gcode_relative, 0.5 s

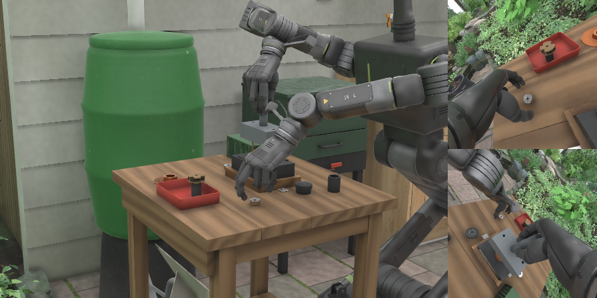R 530 -2 198, -1 1 -100, 90 44 0, 13, tips 16 33 124, 23 60 126, 6 63 125, -10 43 56, -22 42 51. L 651 151 38, 2 -17 -99, -100 -9 0, 64, tips 15 -7 124, 24 -86 125, 6 -86 126, -10 -40 66, -21 -39 59. Base. Camera 1424 1340 519, -48 -84 -26, -87 50 1

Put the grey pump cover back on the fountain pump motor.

T1 G91 G1 X-0.4 Y0.0 Z-12.1 A0.0 B0.0 C0.0 S0.0
T2 G91 G1 X0.0 Y0.0 Z0.0 A0.0 B0.0 C0.0 S64.9
